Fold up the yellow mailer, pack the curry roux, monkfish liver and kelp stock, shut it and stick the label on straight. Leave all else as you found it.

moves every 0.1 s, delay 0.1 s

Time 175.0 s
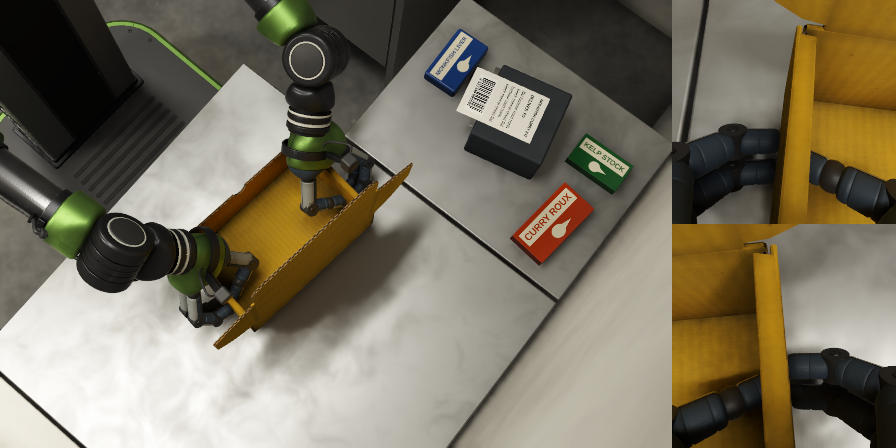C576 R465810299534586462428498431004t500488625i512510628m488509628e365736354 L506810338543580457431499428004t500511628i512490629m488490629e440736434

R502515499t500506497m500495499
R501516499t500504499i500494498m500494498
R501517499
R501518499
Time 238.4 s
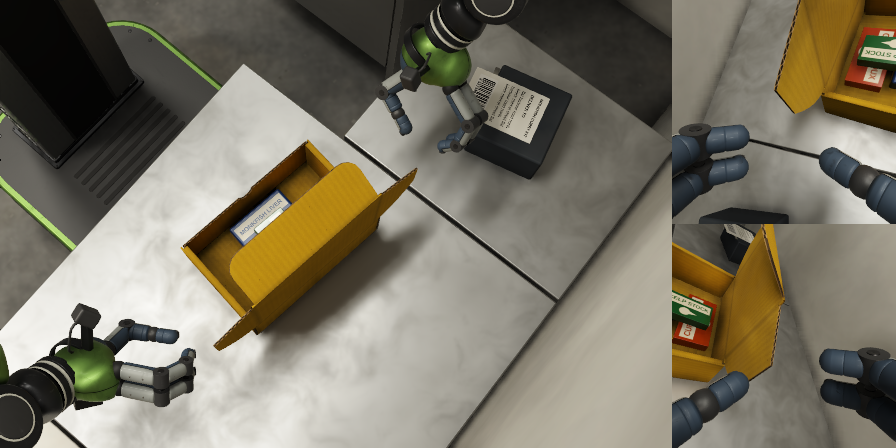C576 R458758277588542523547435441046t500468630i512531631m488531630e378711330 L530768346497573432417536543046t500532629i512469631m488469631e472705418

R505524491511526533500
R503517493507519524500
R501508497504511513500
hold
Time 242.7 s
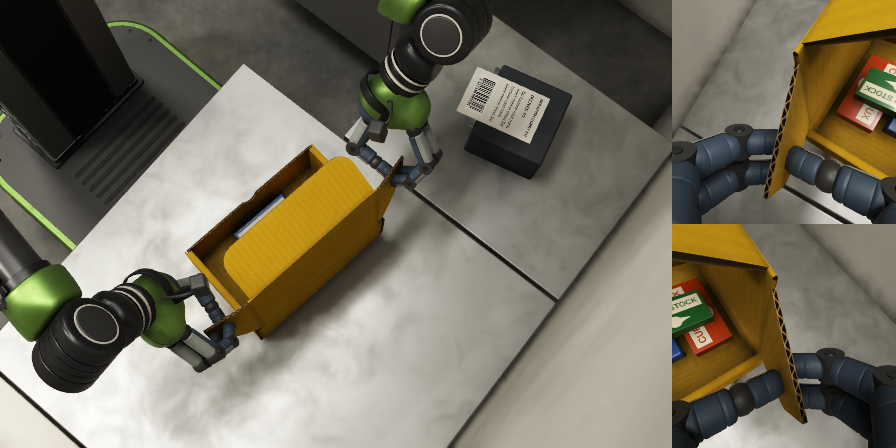C576 R467772287562577486512473405000t500493628i512507629m488509629e375713342 L519772335510577437406527519000t500508627i512494629m488492630e460710420

R499500517509535500500 L483500502501464509500t500489493m500510494
R502500517509535499500 L483500500500465510500
R504499517509535498500 L483499498499465510500
R505499517508535496500 L483499497497465509500
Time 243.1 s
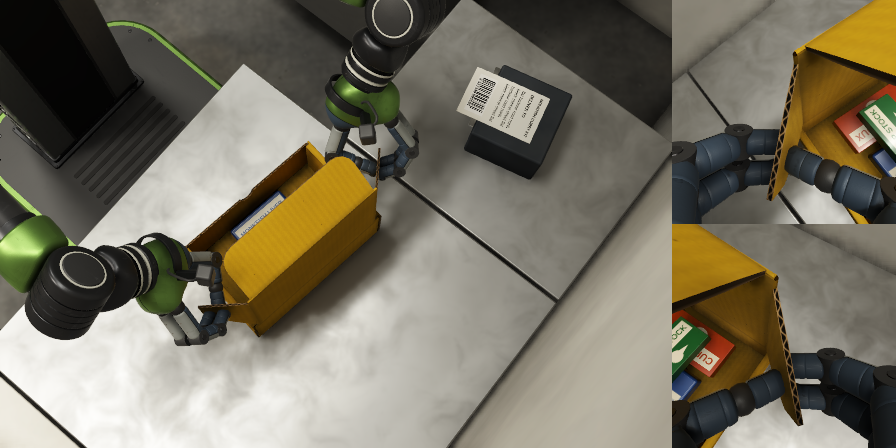C576 R467772291554580472478481404000t500493628i512507629m488508629e370714349 L515772336524580444403519485000t500508627i512494629m488493629e452712425

R506498516508535495500 L483499495496464508500
R508499515507536494500 L483499493495464508500
R509499514507536494500 L484499492495465508500
R509500515506533492500 L485500493493467507500
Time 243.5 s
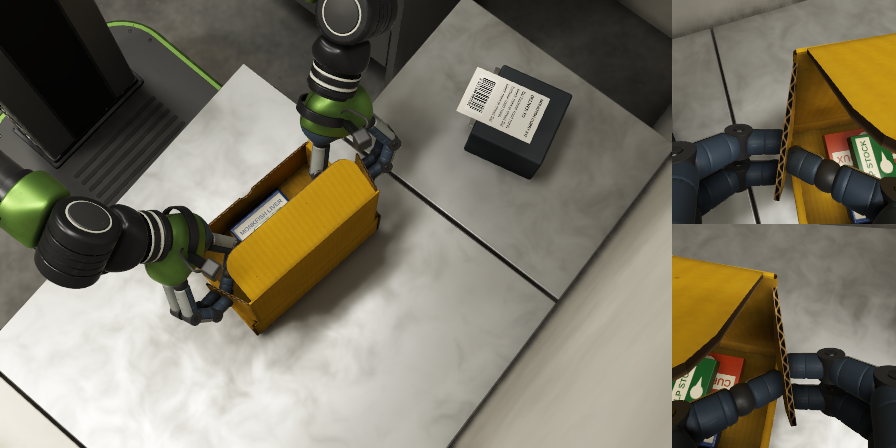C576 R468772296541581459437493422000t500493628i512507629m488508628e363715355 L510772335538581456418507443000t500508628i512494629m488493629e442714432

R502505518500521485500 L483505501486479501500
R493511521492508479500 L481511510478492494500
R486515521487498477500 L481516517476502489500
R483517518485494479500 L483518518477505488500i500510495m500509496
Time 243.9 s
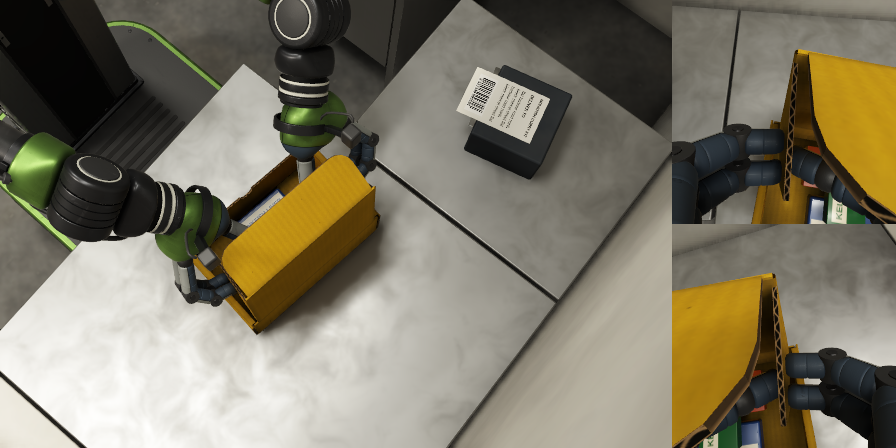C576 R469774301544574450422505438000t500493628i512509629m488508629e354714359 L505774335547574452433495426000t500508628i512492629m488493629e434715440

R484519515486492481500 L486519516479507488500
R486522513486490482500 L488521514481510489500
R487524511487488482500 L490523514481513489500
R488527510486486483500 L491527513482515488500
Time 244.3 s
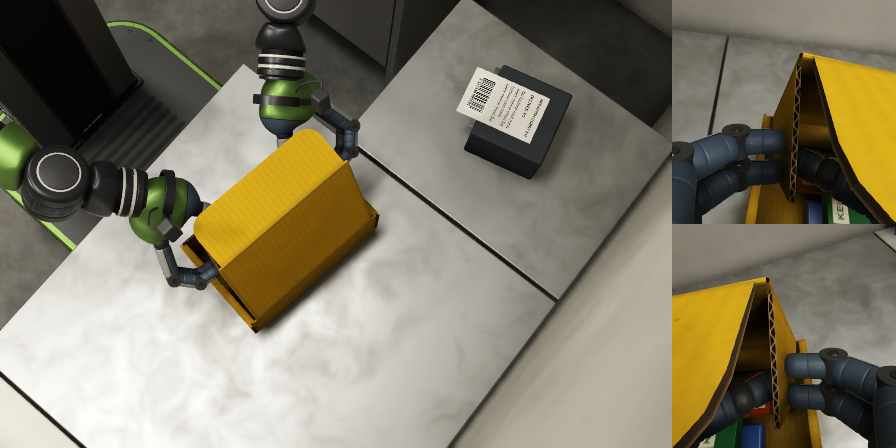C576 R464779306564554445430512430000t500492629i512509629m488508629e349713363 L500779340551554433426488434000t500509629i512492629m488493630e430714444

R489528508485485484500 L492528511482516487500
R492523505488488488500 L494523508487513490500
L496514504492508494500
R498506501497496497500 Lt500487490i500510496m500510493
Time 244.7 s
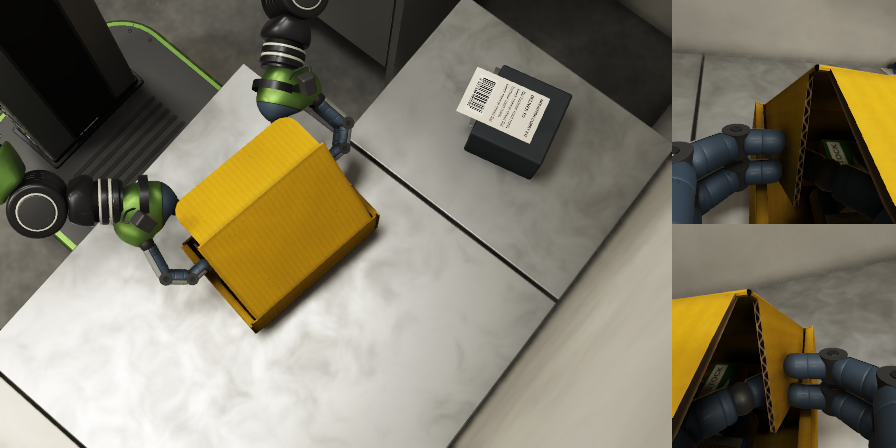C576 R461787309579535449442512419000t500492629i512508628m488509630e354714362 L498787343546534418415488448000t500509629i512492629m488492630e436715438

Rt500513490i500490497m500490494 L498502500
R500501501
hold
R499500500500500500500
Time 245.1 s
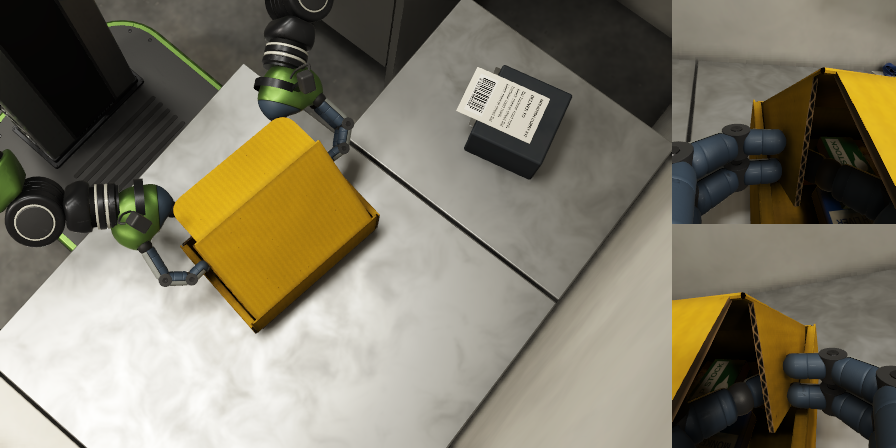C576 R460788309580533450444511418000t500492629i512508629m488509630e355714361 L498788343545532417415488449000t500509629i512492629m488492630e436715438

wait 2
R500500501
Li500509497m500511493
R499500500500500500500
hold
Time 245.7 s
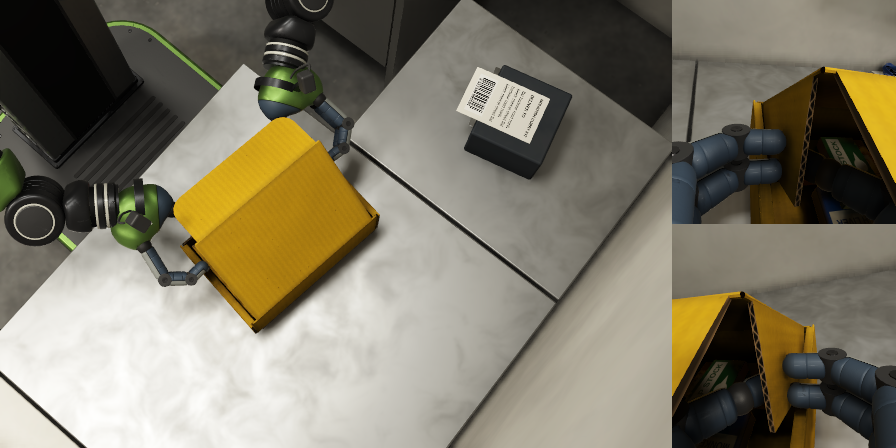C576 R460787309580532449443511418000t500492629i512508629m488509630e355714362 L498787343545532417415488449000t500509629i512492629m488492630e436715438

hold
Ri500491497m500489493
Ri500492498m500490494
Rt500507496i500496499m500495497 Lt500489492i500506499m500509495
Rt500499500i500499500m500500501 Lt500491493i500505500m500507495
Rt500498500i500501500m500502500 Lt500492494i500503501m500506496
Rt500497500i500503500m500503500 Lt500493495
Rt500497500i500504500m500504500 Lt500494496i500502500m500505497
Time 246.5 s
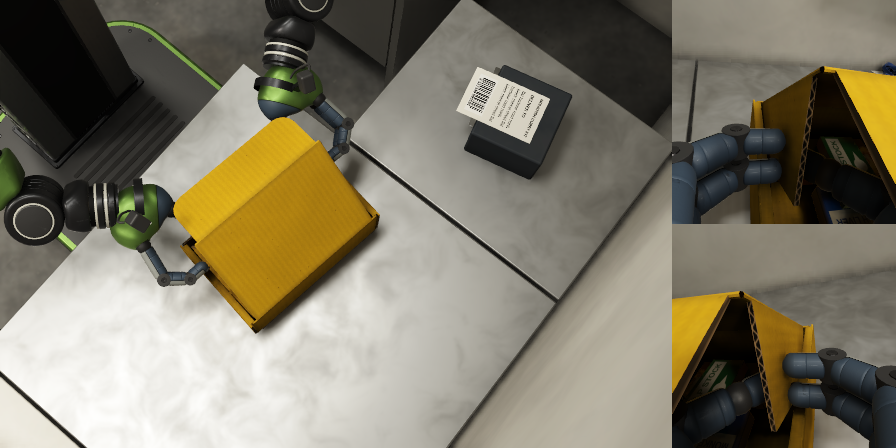C576 R460788309580533449443510418003t500490630i512508629m488510630e355714362 L498788343545532417415488450000t500509629i512492630m488492630e436715438

R500499500t500491500i500509501m500509500 Lt500495496
Rt500491500i500509501 Li500502500
Rm500506500 Lt500495497m500504498
Ri500504501
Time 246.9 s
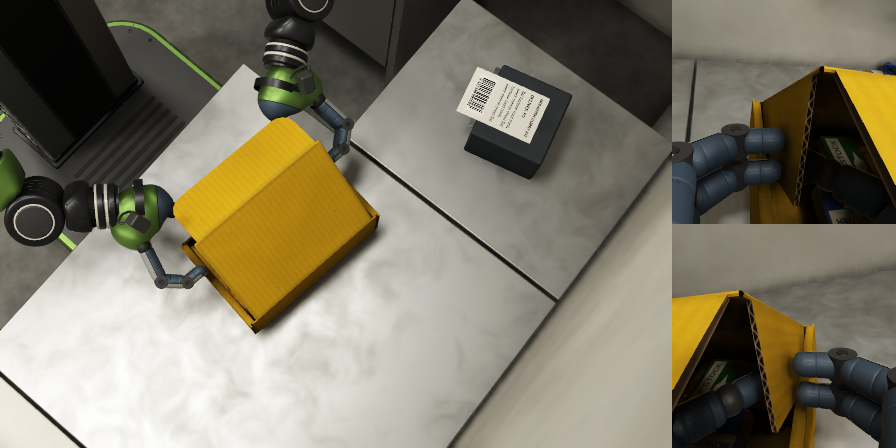C576 R460788308580533449443511418019t500481630i512517630m488518630e355714362 L498788343544532416414488450001t500509629i512492630m488492630e436715438

Lt500496497
R495498504500499500500t500492500i500509501m500509501
R489496509t500491500i500509500m500509500
R483494513501499499500t500493500
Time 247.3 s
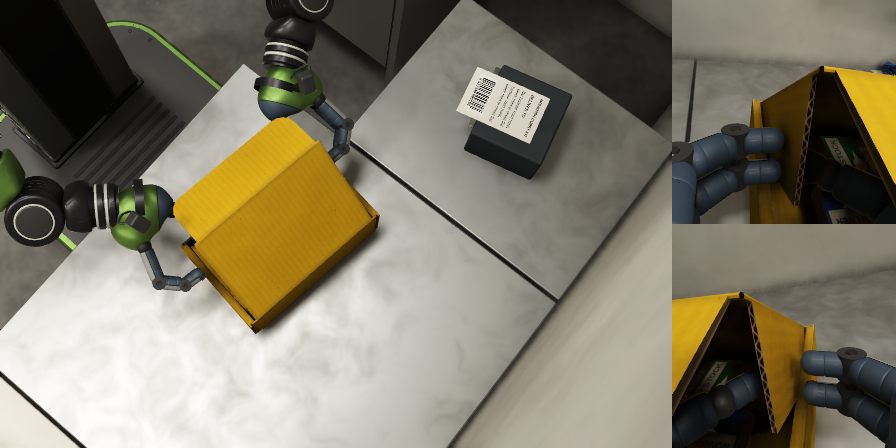C576 R460787309580533449444511418030t500476630i512523631m488523631e354714363 L498788343544532416414488450001t500510629i512492631m488492630e436715438

R479492515
R476490516500498497500m500501500
R472490517499495493500i500501500m500501500
R469487517499488490500t500496500i500504500m500504500
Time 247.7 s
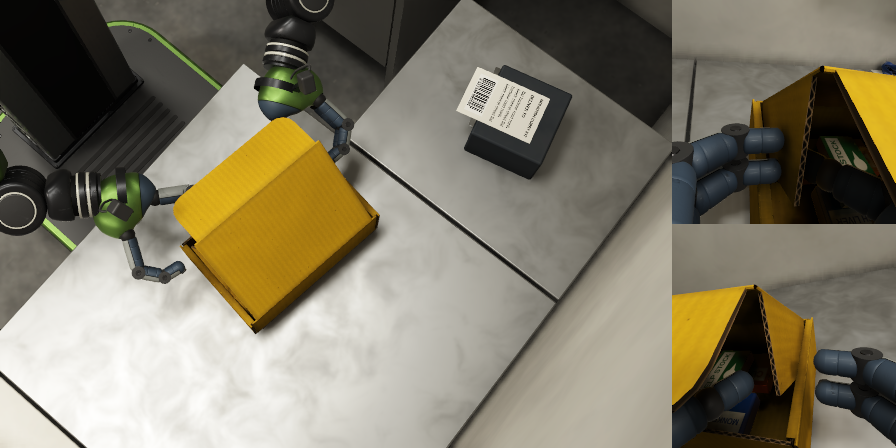C576 R454785313581532451445512418040t500471630i512528631m488528630e349712367 L498788343544532416414488450001t500510629i512492631m488492630e436715438

R467484515498480491500
R467478513499471501500
R468474509499463515500
R471473507499462532500
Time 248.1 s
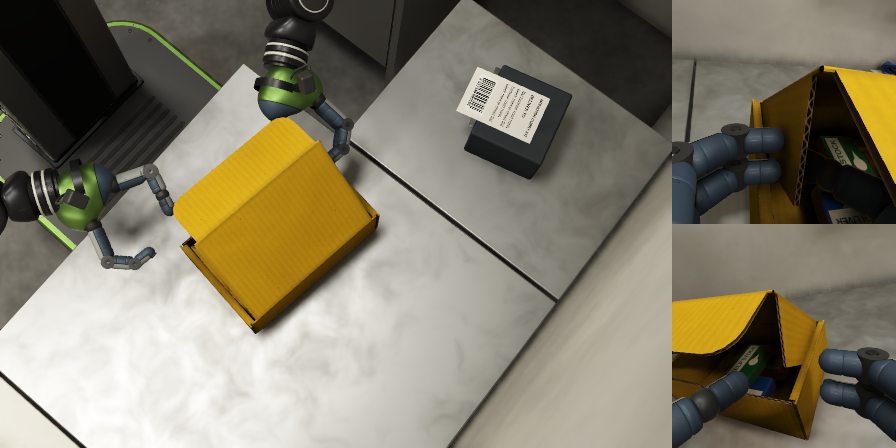C576 R443778319592525471467514407047t500468630i512531631m488531630e353711376 L498788343544532416414488450001t500510629i512492631m488492630e436715438

R476473505496465545500
R488473506490474552500
R503474507482484551500
R516475509473492543500 L499500500
